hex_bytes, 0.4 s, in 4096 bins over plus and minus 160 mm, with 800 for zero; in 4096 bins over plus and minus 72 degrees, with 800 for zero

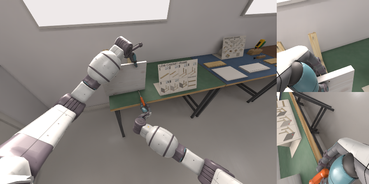R 47 720 544, -24 1 97, 68 71 16, 10, tips 12 44 152, 36 71 153, 9 77 155. L -23 429 736, 33 94 10, 27 1 -96, 12, tips 21 -45 151, 33 -77 154, 8 -78 154. Base. Head 2 46. Camera 1536, 0 72 70, 100 0 0

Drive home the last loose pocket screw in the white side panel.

7FE7F78078017F9B95FFF82680A7EE7FC80D8087F87E47EB800800800800800800FFF7EF80380B80080080080680E7F8800800800800800
